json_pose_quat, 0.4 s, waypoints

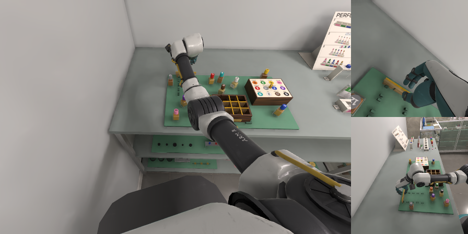R 715 -272 70, 0 -1 -100, 95 -30 0, 13, tips 15 32 125, 24 60 125, 6 60 126, -10 41 66, -22 39 60. Base. Camera 81 -23 579, 55 -16 -82, -28 -96 1
{"arm": {"position": [0.715, -0.272, 0.070], "rotation": [0.003, 0.805, 0.593, -0.002], "gripper": 0.013, "thumb": [0.015, 0.032, 0.125], "index": [0.024, 0.060, 0.125], "middle": [0.006, 0.060, 0.126], "ring": [-0.010, 0.041, 0.066], "little": [-0.022, 0.039, 0.060]}, "base": [0.000, 0.000, 0.000]}

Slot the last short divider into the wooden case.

{"arm": {"position": [0.715, -0.273, 0.046], "rotation": [-0.001, 0.806, 0.592, -0.002], "thumb": [0.015, 0.033, 0.125], "ring": [-0.010, 0.041, 0.065], "little": [-0.021, 0.039, 0.060]}}
